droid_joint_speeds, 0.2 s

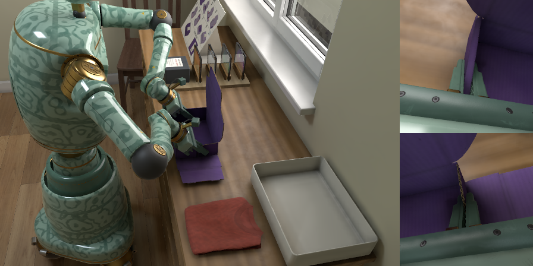R joints 70 63 -98 135 31 -90 123, 466 -260 29, 72 -8 -68, -10 -99 0, 2. L joints 100 -3 -121 108 66 -98 153, 467 -49 31, 68 -6 -73, -9 -100 0, 9. Torso joints 235. Base. Camera 143 -1186 931, 24 73 -64, 96 -27 4

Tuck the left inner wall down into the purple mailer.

[0.00, -0.01, 0.00, -0.01, 0.00, 0.01, -0.01, 1.00, -0.19, 0.05, 0.04, -0.08, -0.13, -0.05, -0.07, 0.93, 0.001, 0.000, 0.000, 0.00]
